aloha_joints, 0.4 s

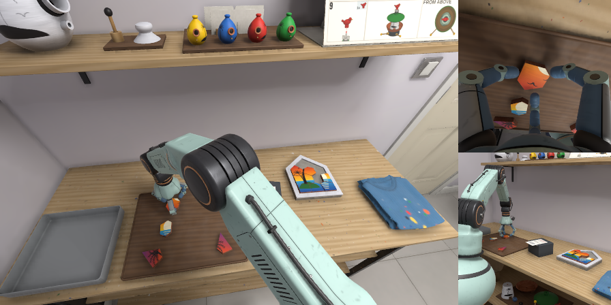R joints -35 52 70 -6 51 149, 485 365 28, -1 0 -100, -35 -94 0, 56, tips 0 -36 138, 31 18 138, -31 18 137. Torso joints 266. Base. Head -8 45. Camera 54 199 717, 70 -10 -71, -14 -99 0
[-0.617, 0.913, 1.228, -0.099, 0.892, 2.604, 0.39, 0.000, -0.036, 0.138, 0.031, 0.018, 0.138, -0.031, 0.018, 0.137, 0.266, 0.000, 0.000, 0.000, -0.139, 0.786]

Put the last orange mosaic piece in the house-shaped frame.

[-0.614, 0.939, 1.225, -0.101, 0.866, 2.604, 0.39, 0.000, -0.036, 0.138, 0.031, 0.018, 0.138, -0.031, 0.018, 0.137, 0.266, 0.000, 0.000, 0.000, -0.140, 0.786]
